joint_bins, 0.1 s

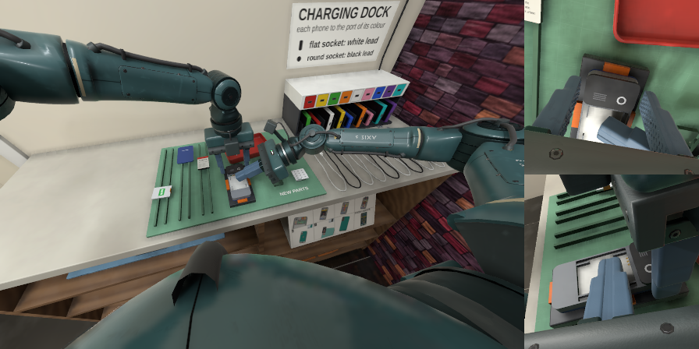R joints 76 55 -93 111 -47 31 -65, 426 -47 44, 6 89 -44, 100 -7 1, 0. L joints 111 2 -117 79 118 -70 68, 466 -37 46, 0 -1 -100, 1 -100 1, 59. Torso joints 248. Base. Head -15 47. Camera 103 -20 395, 66 -18 -73, -26 -97 0

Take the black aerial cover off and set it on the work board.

128 128 128 128 128 128 128 0 128 128 128 127 128 128 128 43 128 128 128 128 128 128
